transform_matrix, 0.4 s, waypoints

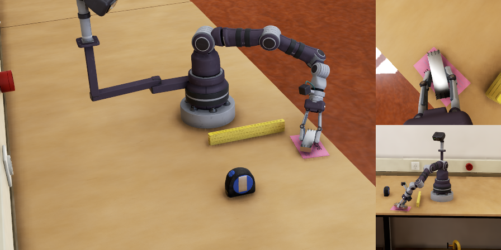R 275 214 29, 46 -36 -82, -61 -79 1, 30. Camera 1655 -500 929, -85 22 -49, 28 96 -5
matrix: 0.648 -0.610 0.455 0.275 -0.495 -0.792 -0.356 0.214 0.578 0.005 -0.816 0.029; gripper: 0.030

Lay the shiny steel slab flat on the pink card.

matrix: 0.647 -0.610 0.456 0.275 -0.496 -0.792 -0.356 0.214 0.579 0.004 -0.816 0.020; gripper: 0.052
